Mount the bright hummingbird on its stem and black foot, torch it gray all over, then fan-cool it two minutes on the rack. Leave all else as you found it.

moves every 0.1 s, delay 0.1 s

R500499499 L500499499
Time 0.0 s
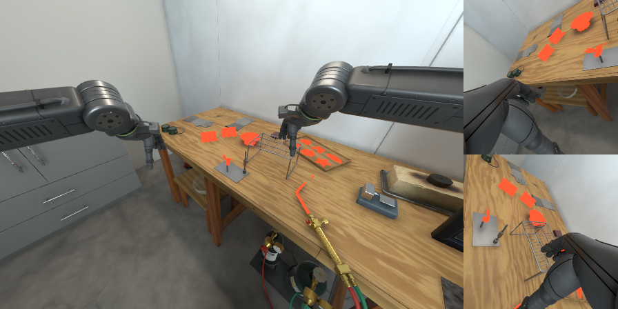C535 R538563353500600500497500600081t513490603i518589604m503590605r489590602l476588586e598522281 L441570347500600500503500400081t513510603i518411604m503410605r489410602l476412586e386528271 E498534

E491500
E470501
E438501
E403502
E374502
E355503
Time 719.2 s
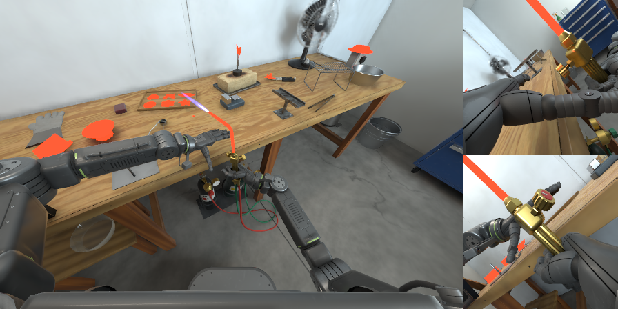C549 R488623330406496466467490594000t520554591i517537554m504534555r491531549l482530546e562630253 L481617355535590524428543446081t589515558i523380582m504371586r485378582l467397572e390572288 E500549

L501500499
R501499499
hold
hold
hold
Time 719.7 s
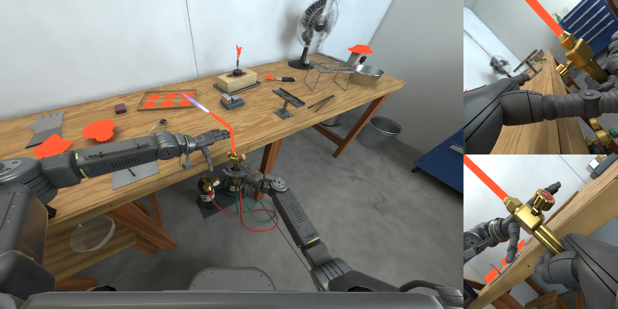C549 R488624330406497466467490594000t520554591i517537554m504534555r491531549l482530546e563630254 L481617355535590524428543446081t589515558i523380582m504371586r485378582l467397572e390572289 E500549

hold
R499501501 L504501499
R498505504e501498508 L507503500
R496510509e502496514 L512506501
R495514512e502494518 L515509503
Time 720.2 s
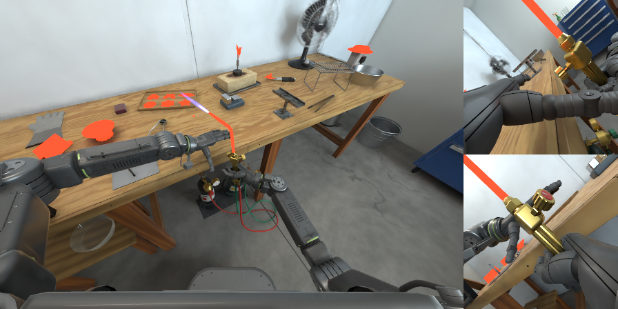C549 R488625331406496466467490594000t520554591i517537554m504534555r491531549l482530546e562630254 L482617355535590524428543446081t589515558i523380582m504371586r485378582l467397572e391572289 E500549

R494513514e500494520 L518510503
R494510515e498494520 L519511503
R493506515e495495520 L517510502
R492503515e493495518 L515509502
R492501513e492495516 L512508502
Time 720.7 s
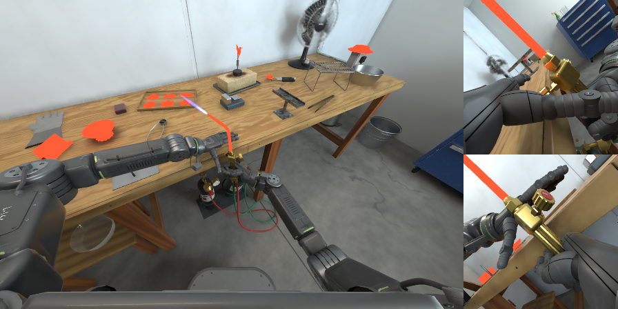C549 R486629337406496466466490594000t520554591i517537554m504534555r491531549l482530546e562628261 L488622356535590524428543446081t589515558i523380582m504371586r485378582l467397572e396577292 E500549

R493501510e492496513 L511508502
R496502507e494497509 L511508501
R498503503e496499505 L510508500
R500504501e497499503 L509506500
Re498500502 L507505500
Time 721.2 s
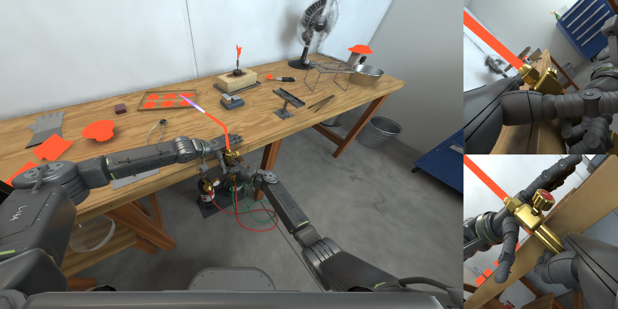C549 R483631340406496466466490594000t520554591i517537554m504534555r491531549l482530546e559627265 L492625357535590524428543446081t589515558i523380582m504371586r485378582l467397572e399580293 E500549

hold
hold
hold
hold
hold
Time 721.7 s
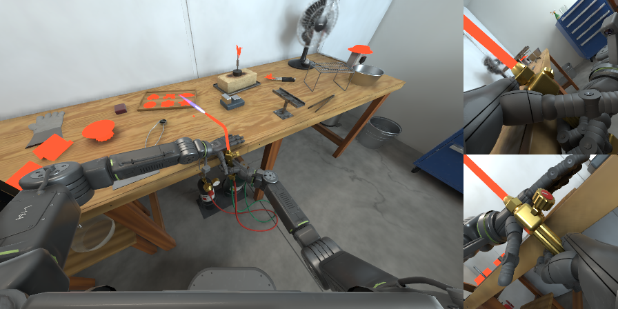C549 R483631341406497466466490594000t520554591i517537554m504534555r491531549l482530546e559627265 L494626358535590524428543446081t589515558i523380582m504371586r485378582l467397572e401582294 E500549

L502503500
L503506500
L503509500
L503510500
R500501499 L501511499
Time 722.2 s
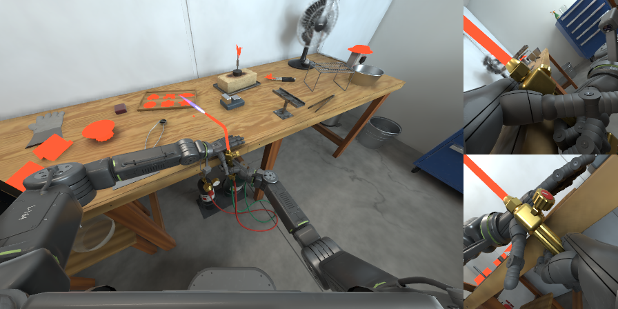C549 R483631341406497466466489594000t520554591i517537554m504534555r491531549l482530546e559627265 L494628358535590524428543446081t589515558i523380582m504371586r485378582l467397572e402583294 E500549

L501511499t500499501
R500502499 L499511499t500498501
R501503499 L499513499t501497500
L498515498t502497497
R501504499 L498516498
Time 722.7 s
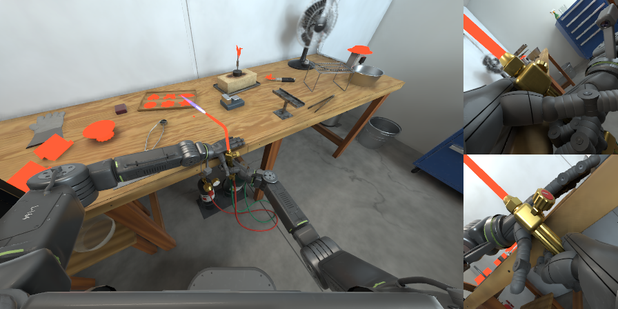C549 R483631341406497466466489593000t520554591i517537554m504534555r491531549l482530547e558627266 L494630359536590524428543446081t590513558i523380582m504371586r485378582l467397572e402584295 E500549

Lt502499496
Lt502500496
Lt502500496
Lt502499496
Lt502498497
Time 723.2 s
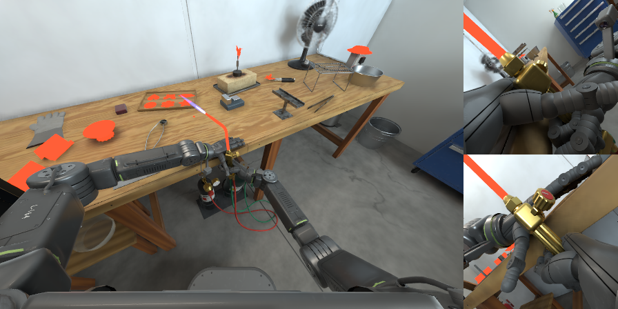C549 R483632342406498465466488593000t520554591i517537554m504534555r491531550l482530547e558627267 L494630359535591523427542445081t593511552i523380582m504371586r485378582l467397572e402583296 E500549

hold
hold
R501503499 L497516499t499501502
R500503499 L496516498t497502506
L495516498t496502508
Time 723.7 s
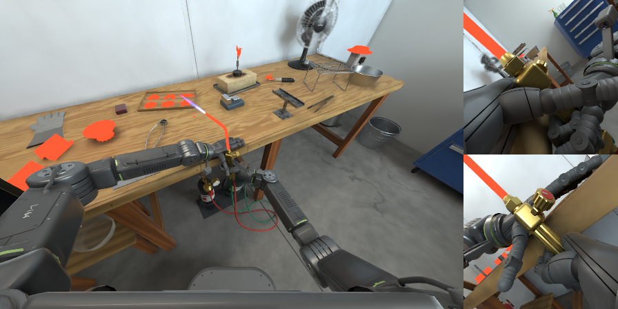C549 R483631342406498465466488593000t520554591i517537554m504534555r491531550l482530547e558627267 L494630359534591523427541445081t594511551i523380582m504371586r485378582l467397572e402583296 E500549

R499503498 L495516497t495501508
L494516497t496501506
L493516496
R499503497 L492516496t502500498
R498503497 L492516496t504499494
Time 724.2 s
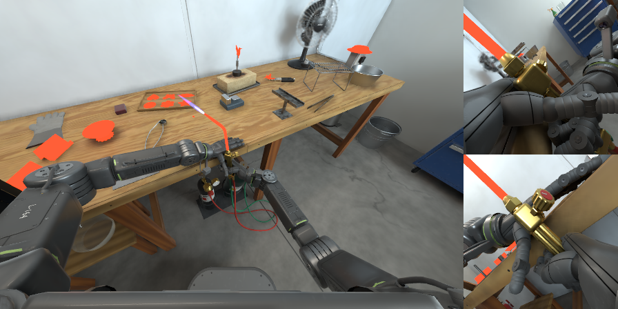C549 R482631341406498465466488593000t520554591i517537554m504534555r491531550l482530547e557627267 L493630358533592522427540445081t588513561i523380581m504371585r485378582l467397572e401582296 E500549

L491516496t504499493
L491516495t502500496i499500500
R498503497 L490516495t498501502
L490516495t496502506
L490516496i499501501
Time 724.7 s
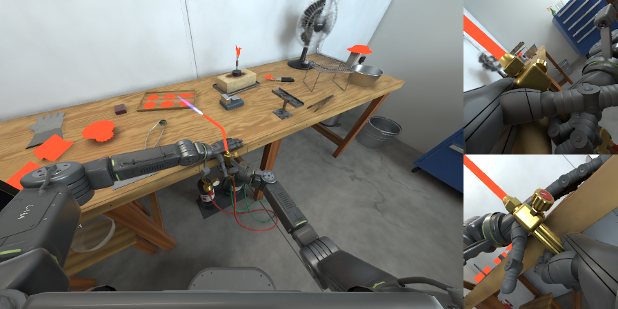C549 R482632341406499465466488593000t520554591i517537554m504535555r491531550l482530547e557627266 L492630357532592522426539445081t590513557i522379581m504370585r485378581l467397572e400582295 E500549

R499502499 Lt499499502i500501501
Lt502499496i501502502
Lt504499492
Lt504499493i502502502
hold
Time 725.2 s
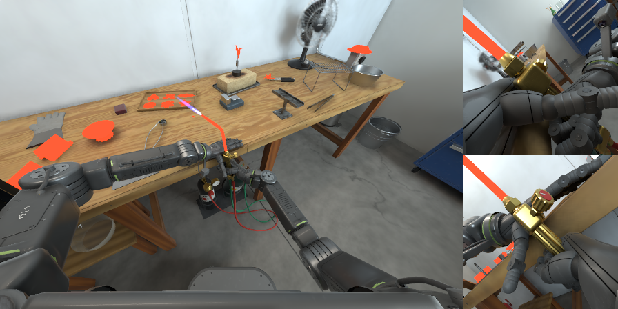C549 R481632340406499466466488593000t520554591i517537554m504535555r491531550l482530547e557627266 L491630357532592522426539445081t592512554i523380581m504370585r485378581l467397572e400582295 E500549

R498500500500500499500 L498500500500500500500
Lt499501503i499501501
Lt497501505i497501501
L499501500t496501505i496501502
Lt496503503i495503504
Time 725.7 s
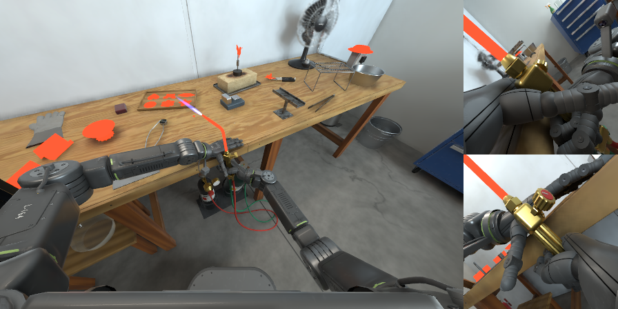C549 R482631340406500466466487593000t520554591i517537554m504534555r491531549l482530547e558627265 L492629357531593522426538445081t592511557i523380581m504370585r485378581l467397572e401581295 E500549

Lt501501498
L499501499t504500493i499502502
L499499499501500498500i502501501
L498498498t499502498i504500500
L497499498501500497500t497504501i506499498
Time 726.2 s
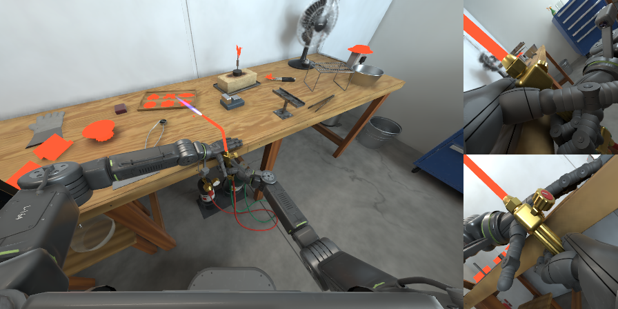C549 R482631340406500466466488593000t520554591i517537554m504534555r491531549l482530547e558627265 L492629357532592522426539445081t593511553i521381583m504371586r485378582l467397572e400582294 E500549

L497501498502500497500t499502500i503499498
L498504498t502498497i500499499
R500501500 L499508499502500497500t503497496i498499500
R500502500 L500511499i498500500
R500504500 L500513499502500497500t501498499
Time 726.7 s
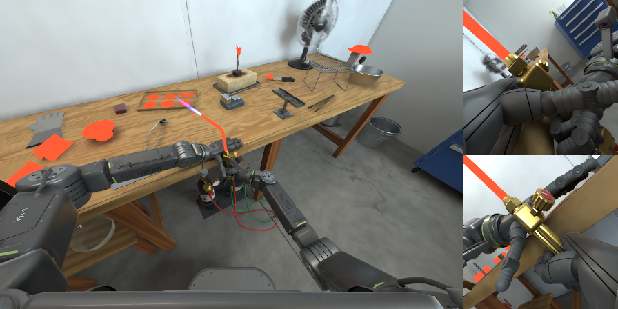C549 R482632340406500466466487593000t520554591i517537554m504534555r491531549l482530547e558627265 L491629357535590524428543446081t593512550i524379581m504371586r485378582l467397572e399583293 E500549

R500505500 L500516500t501499500
R500506500 L500518500502500497500
R501507500 L499520500502499497500
R501507500 L499520500
R501507500
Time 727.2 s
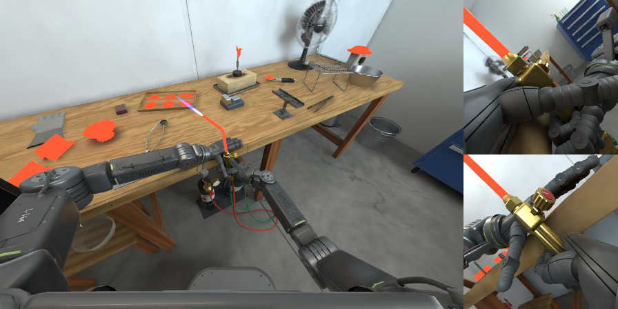C549 R481632341406500465465486593000t520554591i517537554m504535555r491531550l482530547e557627267 L492630358538589526429545447081t595509551i523380581m504371586r485378582l467397572e400584294 E500549

hold
hold
hold
L497520499
L496520499
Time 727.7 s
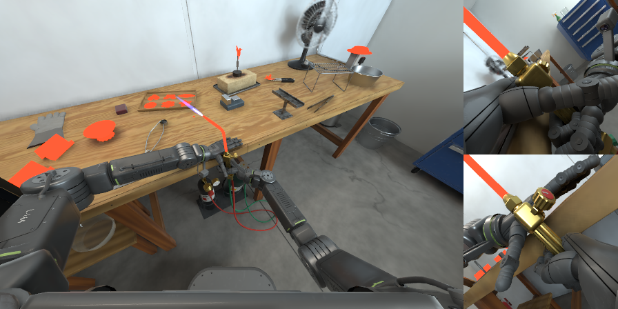C549 R481632341406501465465486593000t520554591i517537554m504535555r491531550l483530547e557627268 L492630358537589526429545446081t595509551i523380581m504371586r485378582l467397572e400585294 E500549

R500506499 L495520498
L495520498502500498500
L494520497
L493519497
L492519497
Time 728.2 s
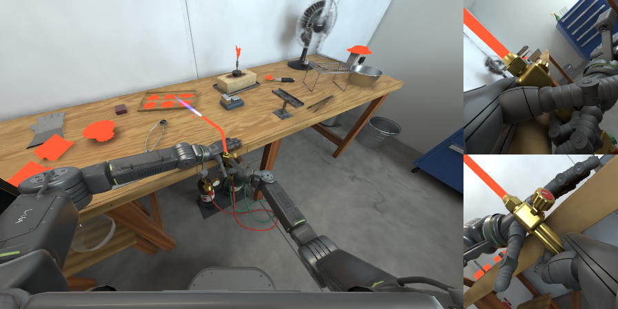C549 R481632341406501465465485593000t520554591i517537554m504535555r491531550l483530547e556627267 L491630358537589526428545446081t595509551i523380581m504371586r485378582l467397572e399584294 E500549

R499506498 L492519496
L491519496
L491519496
R499506498 L490519496
R498500501500500499500 L499501501500500500500
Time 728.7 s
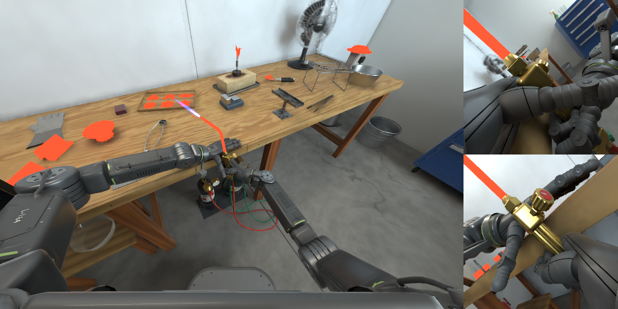C549 R480632341406502465465485593000t520554591i517537554m504535555r491531550l482530547e556627267 L490629357535590525428543446081t595509551i523380581m504371586r485378582l467397572e398583293 E500549

R499500501 L500501501
hold
hold
L500502500
L500502500501500498500
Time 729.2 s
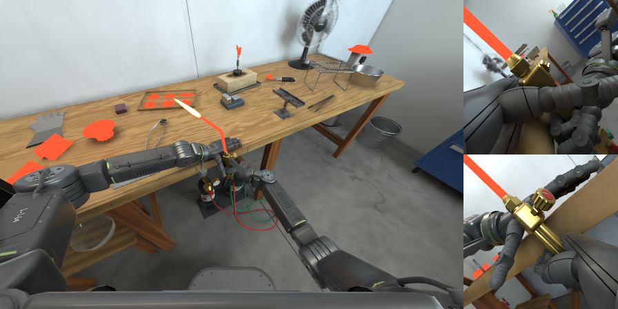C549 R481632340406502465465484592000t520554591i517537554m504535555r491531550l482530547e557627266 L491629356534591524427542446081t595509551i523380581m504371586r485378582l467397572e399582293 E500549

R499501499 L500504500501500498500
R499502499 L500506500501500498500
R499504499 L501510500501500497500
R499505500 L501513501502500497500
R499507500 L501516501502500497500
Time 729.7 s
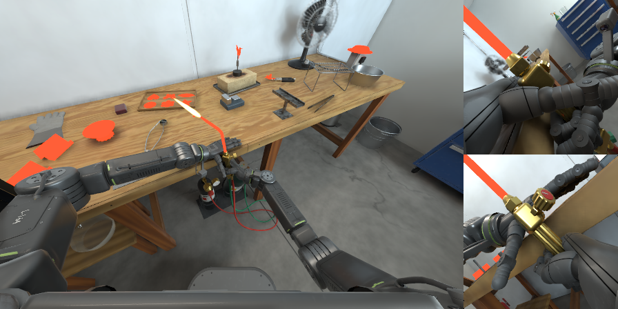C549 R481632340406502465465484593000t520554591i517537554m504535555r491531549l482530547e557627266 L491629357537589526428545446081t595509551i523380581m504371586r485378582l467397572e399584293 E500549

R500508500 L501518501502500497500
L501519501
hold
L500519501
R500507500
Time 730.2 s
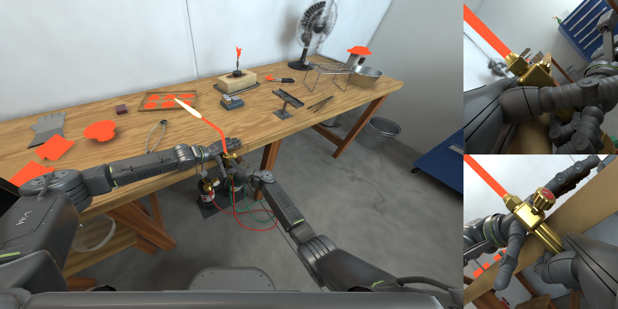C549 R481633341406503465465483592000t520554591i517537554m504535555r491531550l483530547e556627268 L491629358539588528429548448081t595509551i523380581m504371586r485378582l467397572e399585293 E500549

hold
hold
L499519501
R499507500 L498519500
L497519499
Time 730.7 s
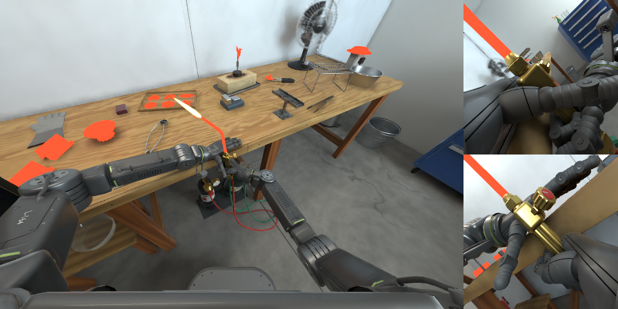C549 R481633342407503465465483592000t520554591i517537554m504535555r491531550l483530547e556627268 L491629358539588528429548448081t595509551i523380581m504371586r485378582l467397572e399585293 E500549

R498507499 L496518499
L495518499
L495518498
R498507498 L494518498
L494518498
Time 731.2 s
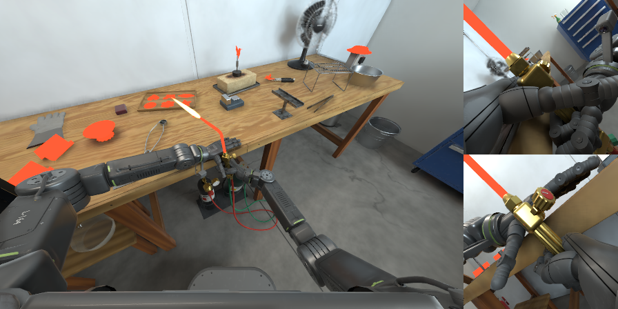C549 R480633341407504465464483592000t520554591i517537554m504535555r491532550l483530547e556627268 L490629357538589527429546447081t595509551i523380581m504371586r485378582l467397572e398584293 E500549

R497506498 L493518498
L492518497
R497506498 L492518497
R497506498 L492518497
R497506498 L493519498
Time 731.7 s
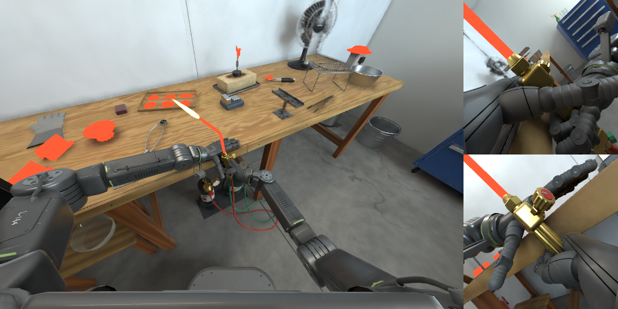C549 R480633341407504465465483592000t520554591i517537554m504535555r491532550l483530547e556627268 L489629357537589527429546447081t595509551i523380581m504371586r485378582l467397572e397584292 E500549

L493519498
R497506498
hold
hold
hold
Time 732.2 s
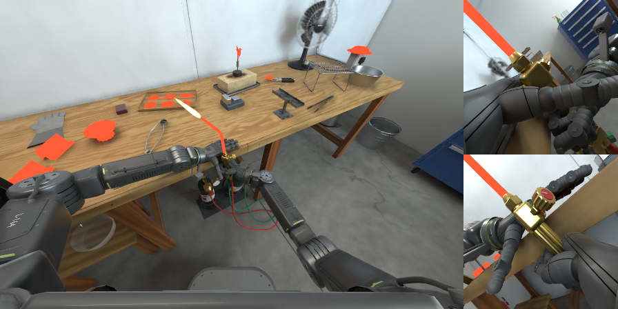C549 R480633341406503465465483592000t520554591i517537554m504535555r491532550l482530547e556627268 L488630356538588527429547447081t595509551i523380581m504371586r485378582l467397572e396584291 E500549

hold
hold
L498512501
L498507501
L498503501
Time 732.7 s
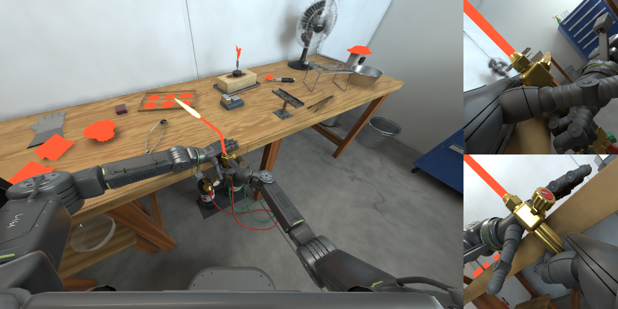C549 R480633341406503465465483592000t520554591i517537554m504535555r491532550l482530547e555627268 L488630356539588527429547447081t595510551i523380581m504371586r485378582l467397572e396584291 E500549

L499499501
L503498503
L506498504
R500506498 L509499505
L510502505
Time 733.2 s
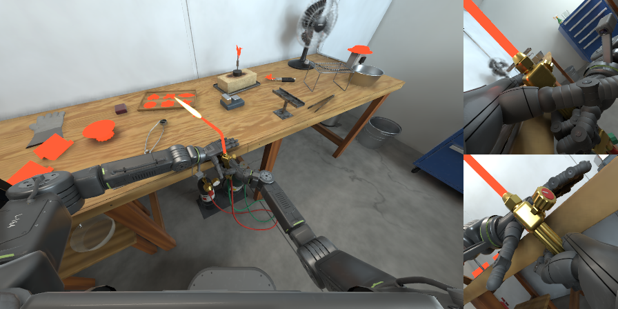C549 R480633340406503465465483592000t520554591i517537554m504535555r491532550l483530547e556627266 L489629356539588528430548447081t595510551i523380581m504371586r485378582l467397572e396584290 E500549

L508505504
R500506499
hold
hold
R500499500500500499500 L500500500
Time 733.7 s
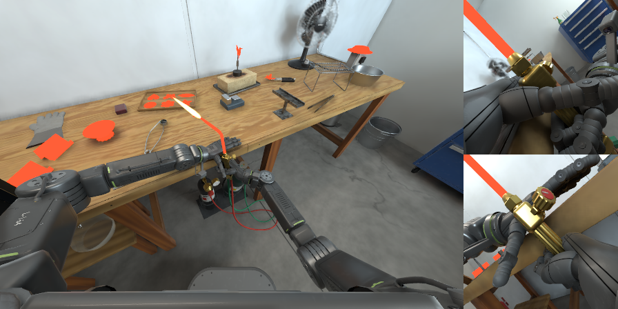C549 R480633340406504465465483592000t520554591i517537554m504535555r491532550l483530547e556627267 L491629357539588528430548448081t595510551i523380581m504371586r485378582l467397572e398585292 E500549

hold
hold
hold
R499500499
hold
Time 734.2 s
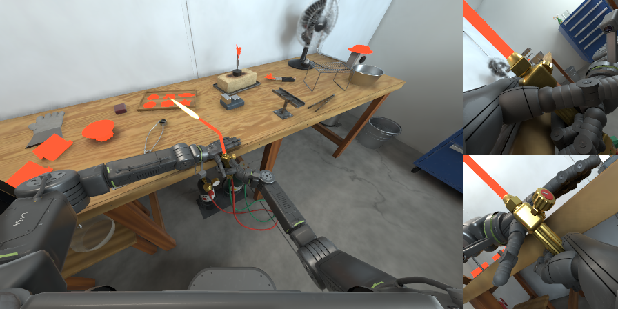C549 R480633340406504466466482592000t520554591i517537554m504535555r491531550l482530547e556627266 L491629357539588527430548447081t595510551i523380581m504371586r485378582l467397572e398585291 E500549

R499501499 L500502499
R499502499 L500505499500500500500
R499504499 L500508498
R499505499 L500511498499500501500
R499507499 L500513498
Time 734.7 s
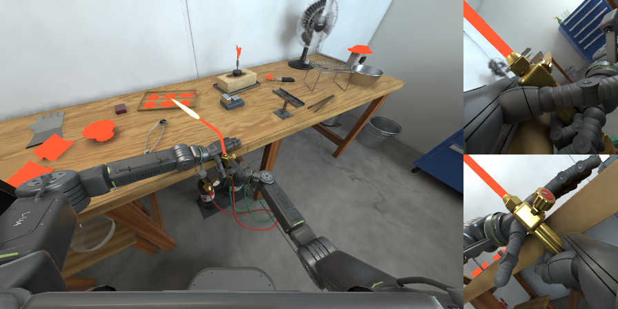C549 R480633340406504466466482592000t520554591i517537554m504535555r491531550l482530547e556627266 L491629357539588527430548447081t595510551i523380581m504371586r485378582l467397572e398585291 E500549

R500508499 L499516498
L499516499500500501500
Lt500501499
Lt501500497
Lt501500496
